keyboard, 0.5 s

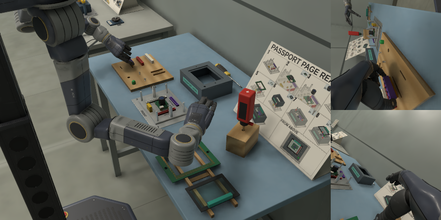R 69 697 889, 22 74 63, 25 -67 70, 96, tips 15 -12 123, 21 106 124, 4 106 125, -13 107 122, -28 104 102. L -219 802 1519, 60 74 29, -43 0 90, 38, tips 15 -10 125, 14 -82 125, 6 -44 70, -10 -40 62, -21 -40 56. Base. Camera 845, -3 59 81, 100 6 0

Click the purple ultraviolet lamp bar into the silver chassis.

L> d51 r33 s81 x15 middle 0 0 -4 ring 0 0 -3 little -1 -1 -2
